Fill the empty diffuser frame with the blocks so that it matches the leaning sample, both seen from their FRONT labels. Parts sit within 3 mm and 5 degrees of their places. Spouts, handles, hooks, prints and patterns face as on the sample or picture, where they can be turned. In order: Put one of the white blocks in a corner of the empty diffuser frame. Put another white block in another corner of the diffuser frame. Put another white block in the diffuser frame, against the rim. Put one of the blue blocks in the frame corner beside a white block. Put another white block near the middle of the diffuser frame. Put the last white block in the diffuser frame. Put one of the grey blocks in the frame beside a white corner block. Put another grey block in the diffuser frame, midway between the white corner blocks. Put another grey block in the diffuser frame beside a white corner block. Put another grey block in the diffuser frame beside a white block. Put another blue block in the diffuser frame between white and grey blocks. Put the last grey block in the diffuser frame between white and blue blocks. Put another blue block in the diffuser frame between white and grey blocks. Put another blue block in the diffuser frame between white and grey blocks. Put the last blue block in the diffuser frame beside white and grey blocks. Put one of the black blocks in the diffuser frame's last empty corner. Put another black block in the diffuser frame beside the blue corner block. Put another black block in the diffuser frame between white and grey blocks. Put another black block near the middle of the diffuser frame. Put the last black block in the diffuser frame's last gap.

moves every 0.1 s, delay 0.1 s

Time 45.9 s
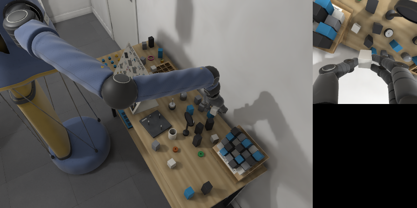C552 R586765449528594522423508564030t500473676i515526678m485526677e471646381

R492508554500505500500e520507527
R490507554501504499500e519507526
R487508553501504499500e518507526
R484509552500505500500
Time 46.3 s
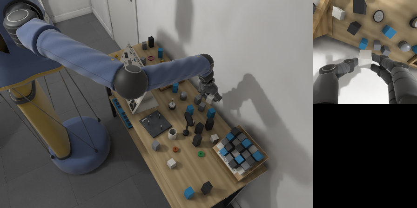C552 R584770473529593520428508569030t500473676i515526678m485526677e479648392

R482509552500505500500
R480508552500505500500
R477508549500505500500e515508530
R474508549500505500500e514505529
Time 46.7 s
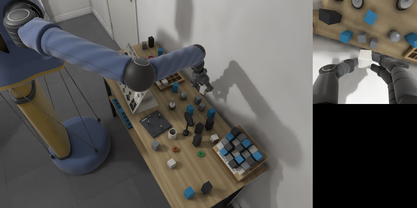C552 R577775496531594517434508575030t500473676i515526678m485526677e486651404

R473508548500505500500e513509529
R472509548500505500500e513510531
R472508548500504500500e513508534
R472508547500504500500e512511536
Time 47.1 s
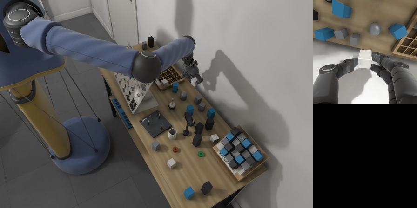C552 R565779517532593515440508580030t500473676i515526678m485526677e492654417

R472508547500505500500e511512535
R471510547500505500500e510514538
R472511547500505500500e510512542
R473514545500505500500
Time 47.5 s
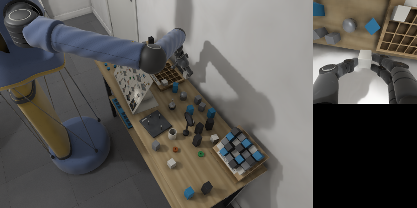C552 R554784538533593512446508584030t500473676i515526678m485526677e497658433

R474516543500504500500
R477514539500504500500
R481512530500503500500e502513532
R486508521500502500500e501509523
